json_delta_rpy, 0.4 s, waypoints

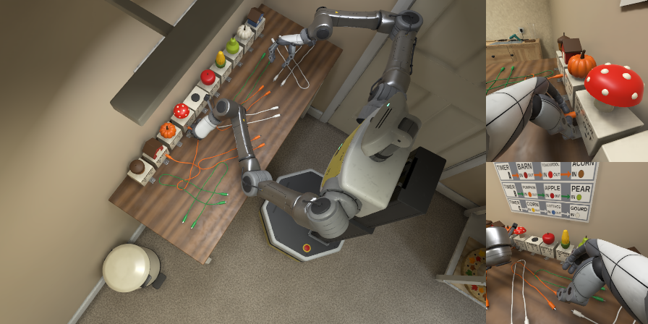R 518 -333 203, 0 54 -84, 100 0 0, 40, tips 14 23 134, 25 79 135, 6 79 135, -11 80 131. L 728 77 32, 54 0 -84, -1 -100 0, 0, tips 18 -39 122, 19 -60 123, 7 -48 68, -11 -47 60. Base. Camera 302 523 1513, 9 -28 -96, -87 -49 6

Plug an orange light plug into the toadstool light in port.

{"right": {"position": {"x": 0.6, "y": 0.3, "z": -0.3}, "thumb": {"thumb_x": -0.1, "thumb_y": 0.2, "thumb_z": 0.0}, "index": {"index_x": 0.0, "index_y": 0.2, "index_z": 0.0}, "middle": {"middle_x": 0.0, "middle_y": -0.6, "middle_z": -0.3}, "ring": {"ring_x": 0.0, "ring_y": -0.1, "ring_z": 0.0}}, "left": {"position": {"x": 5.4, "y": -0.3, "z": 0.2}, "rotation": {"roll": -0.2, "pitch": 0.2, "yaw": -0.2}, "grip": 0.01, "thumb": {"thumb_x": 3.0, "thumb_y": -22.5, "thumb_z": -10.5}, "index": {"index_x": 4.0, "index_y": 20.5, "index_z": -12.5}, "middle": {"middle_x": 0.0, "middle_y": -0.6, "middle_z": -0.4}, "ring": {"ring_x": 0.0, "ring_y": 0.0, "ring_z": 0.1}}, "base": {"forward": 0.1, "left": 0.0, "turn_left": 0.0}}
